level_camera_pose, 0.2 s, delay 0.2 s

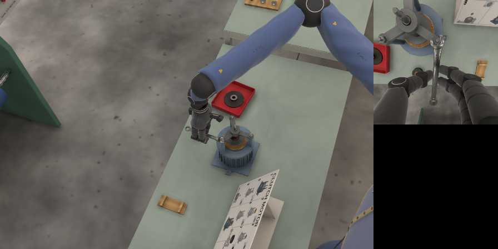R -87 1492 910, 0 100 0, -41 0 -91, 8, tips 0 -16 176, 15 15 178, -15 14 178. Base. Camera 1700, -9 84 54, 99 11 0
R478873477500600500459500409008t500500500i500500500m500500500 B500500500

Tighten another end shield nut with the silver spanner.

R480873481500600500441500419000t500513494i500488495m500488495
